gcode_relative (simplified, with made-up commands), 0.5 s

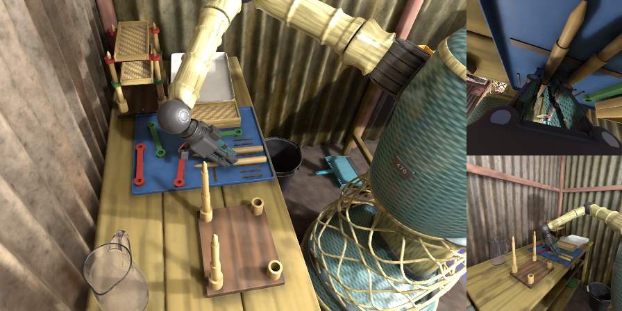R 537 -299 35, -61 14 -78, -22 -98 0, 14. Camera 792 303 766, -28 -61 -74, -93 38 4

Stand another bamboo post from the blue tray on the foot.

G91 G1 X2.5 Y5.9 Z32.8 A-0.1 B-0.8 C0.0 S0.3
